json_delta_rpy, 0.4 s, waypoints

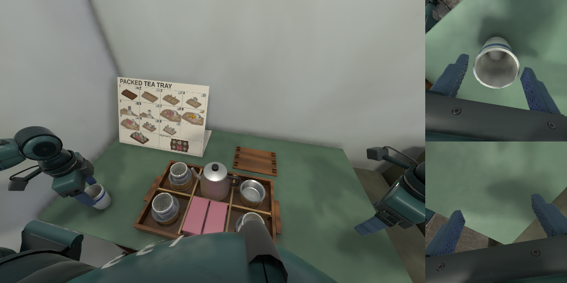R 333 -310 153, 0 0 -100, 72 -70 0, 90. L 255 444 84, 0 0 -100, 75 66 -1, 71. Base. Camera 110 20 526, 71 17 -69, 24 -97 0

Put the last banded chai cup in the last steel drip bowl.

{"right": {"position": {"x": 0.1, "y": -0.3, "z": -0.3}}, "left": {"position": {"x": 0.1, "y": -0.1, "z": -8.4}, "rotation": {"roll": 0.0, "pitch": -0.1, "yaw": 0.1}, "grip": 0.47}, "base": {"forward": 0.1, "left": 0.0, "turn_left": 0.0}}
